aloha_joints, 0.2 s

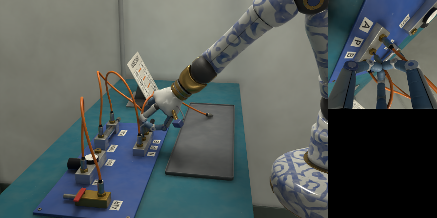R joints 133 -27 125 123 115 16 -110, 608 -9 82, 71 -6 -70, 70 12 70, 3, tips 0 -9 130, 9 2 133, -9 2 134. Torso joints 434. Base. Camera 385 995 497, 15 -93 -34, -99 -15 0
[2.316, -0.470, 2.186, 2.148, 2.002, 0.282, -1.918, 0.02, 0.000, -0.009, 0.130, 0.009, 0.002, 0.133, -0.009, 0.002, 0.134, 0.434, 0.000, 0.000, 0.000]

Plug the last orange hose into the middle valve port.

[2.314, -0.496, 2.168, 2.138, 1.972, 0.307, -1.876, 0.00, 0.000, -0.009, 0.130, -0.001, 0.000, 0.127, 0.001, 0.000, 0.127, 0.434, 0.000, 0.000, 0.000]
